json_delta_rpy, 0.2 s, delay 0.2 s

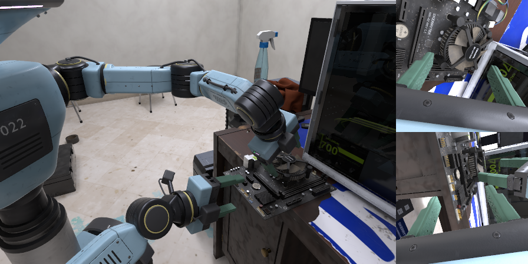R 516 166 36, 55 79 -25, 14 21 97, 70. L 611 285 83, 30 47 -83, 44 70 56, 84. Camera 608 -245 431, -34 80 -48, 92 38 -3

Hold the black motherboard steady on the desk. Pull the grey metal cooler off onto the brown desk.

{"right": {"position": {"x": 13.7, "y": 15.4, "z": -13.5}, "rotation": {"roll": 4.3, "pitch": -3.4, "yaw": -0.1}, "grip": 0.50}, "left": {"position": {"x": 1.1, "y": 5.7, "z": -9.0}}}
